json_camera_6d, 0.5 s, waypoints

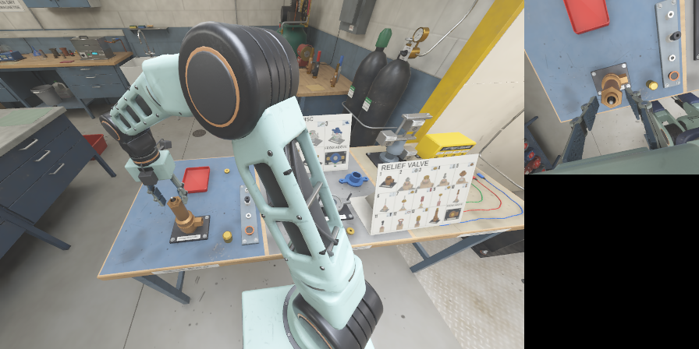R -300 82 589, 0 70 72, 99 -9 8, 61. Base. Camera 1576, 0 -70 -72
{"arm": {"position": [-0.300, 0.082, 0.589], "rotation": [-0.121, -0.713, 0.691, 0.993, -0.088, 0.082], "gripper": 0.061}, "base": [0.000, 0.000, 0.000]}

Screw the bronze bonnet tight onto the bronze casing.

{"arm": {"position": [-0.299, 0.084, 0.591], "rotation": [-0.746, -0.475, 0.466, 0.666, -0.536, 0.519], "gripper": 0.061}, "base": [0.000, 0.000, 0.000]}
